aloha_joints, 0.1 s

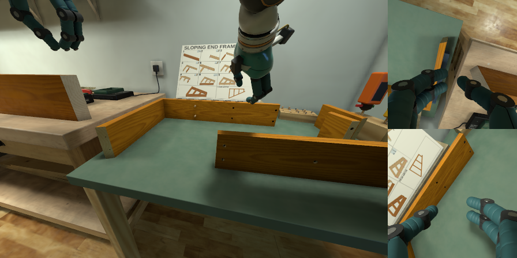R joints 107 52 -91 113 -133 88 67, 576 -148 184, 71 -26 -66, -69 -49 -54, 41, tips 0 -30 146, 12 29 146, -12 29 146. L joints 126 78 -97 100 -73 81 135, 511 273 287, 18 1 -98, 0 100 1, 13, tips 0 15 146, 12 -15 146, -12 -15 147. Torso joints 457. Base. Head 0 25. Camera 198 0 235, 91 0 -42, 0 -100 0
[2.203, 1.369, -1.701, 1.742, -1.270, 1.422, 2.352, 0.10, 0.000, 0.015, 0.146, 0.012, -0.015, 0.146, -0.012, -0.015, 0.147, 1.859, 0.911, -1.587, 1.976, -2.321, 1.537, 1.163, 0.33, 0.000, -0.030, 0.146, 0.012, 0.029, 0.146, -0.012, 0.029, 0.146, 0.457, 0.000, 0.000, 0.000, 0.000, 0.435]

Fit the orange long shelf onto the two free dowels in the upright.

[2.202, 1.368, -1.701, 1.741, -1.271, 1.420, 2.353, 0.10, 0.000, 0.016, 0.145, 0.012, -0.014, 0.146, -0.012, -0.014, 0.146, 1.858, 0.910, -1.587, 1.972, -2.320, 1.536, 1.162, 0.33, 0.000, -0.029, 0.146, 0.012, 0.029, 0.146, -0.012, 0.028, 0.147, 0.457, -0.020, 0.026, -0.084, 0.000, 0.434]
